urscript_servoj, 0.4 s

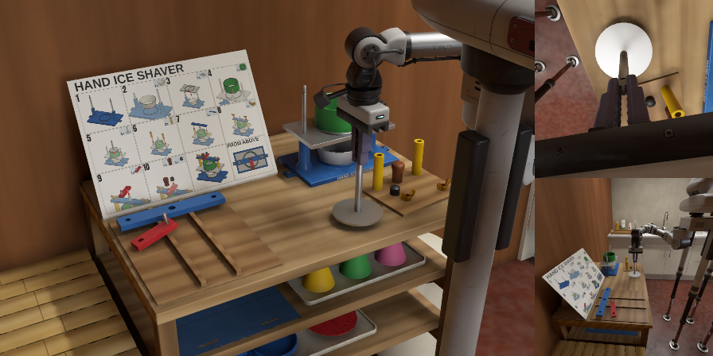R joints 62 98 -81 135 -78 91 -19, 574 36 144, 0 0 -100, 100 4 0, 9. Torso joints 580. Camera -430 697 740, 80 -36 -47, -43 -90 -2
servoj([1.0886, 1.7118, -1.4125, 2.3497, -1.3581, 1.5807, -0.3364])
rq_move(235)
set_torso([0.580])

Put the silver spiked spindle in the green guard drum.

servoj([1.0561, 1.7982, -1.2605, 2.1724, -1.2058, 1.6858, -0.4357])
rq_move(255)
